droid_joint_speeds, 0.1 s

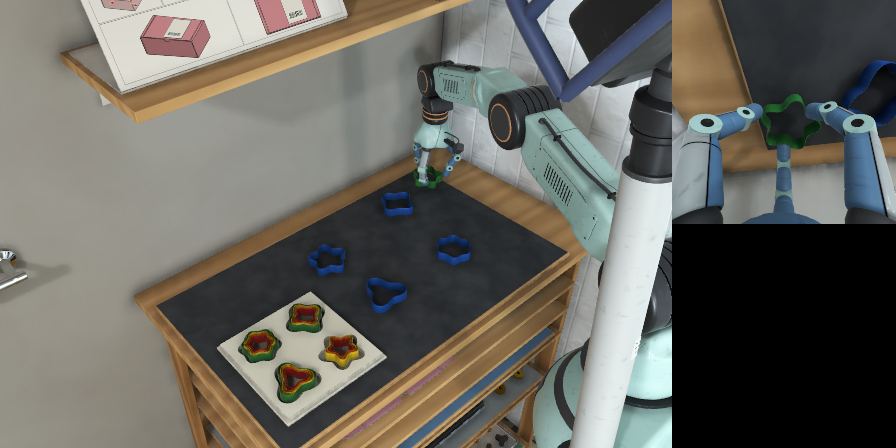R joints 21 67 38 2 71 -73, 651 -250 914, 0 0 -100, 62 78 0, 56, tips 0 -36 147, 31 18 147, -31 18 147. Torso joints 312. Base. Camera -255 777 1823, 61 -49 -62, -64 -77 -3

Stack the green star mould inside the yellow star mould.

[-0.05, -0.34, 0.51, 0.00, -0.18, -0.08, 0.71, 0.000, 0.000, 0.000, 0.000, 0.000, 0.000, 0.000, 0.000, 0.000, 0.000, 0.000, 0.000, 0.00]
